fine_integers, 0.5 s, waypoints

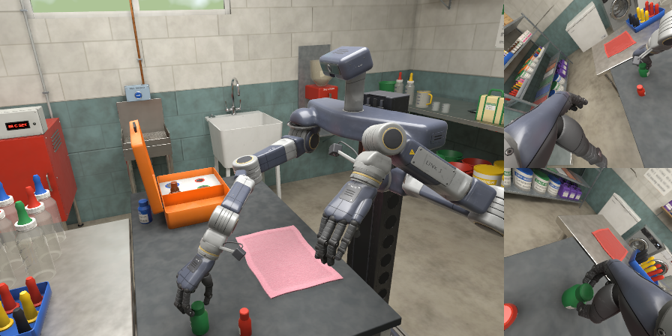R 669 135 82, 0 0 -100, 98 22 0, 35, tips 15 21 124, 24 71 125, 6 72 125, -10 41 66, -21 39 59. L 407 375 325, -3 0 -100, -98 -18 3, 96, tips 15 12 123, 21 -106 124, 4 -106 125, -13 -107 122, -28 -104 102. Base. Camera 835 834 741, -42 -83 -36, -89 46 -4
66867,13525,8168,19561,24514,2,3549,1527,2113,12432,2405,7104,12507,632,7219,12495,-965,4073,6580,-2104,3948,5920,40718,37484,32548,23963,-20046,-376,9600,1503,1198,12309,2111,-10565,12424,399,-10619,12530,-1255,-10691,12154,-2815,-10436,10223,0,0,0

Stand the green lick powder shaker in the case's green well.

66809,13595,7974,19560,24516,1,2378,1560,2993,12301,2316,6593,12470,630,6564,12496,-966,4076,6537,-2080,3945,5920,40695,37437,32573,23960,-20045,-374,9600,1501,1197,12309,2111,-10565,12424,399,-10619,12530,-1256,-10691,12154,-2816,-10436,10223,-12,-12,2
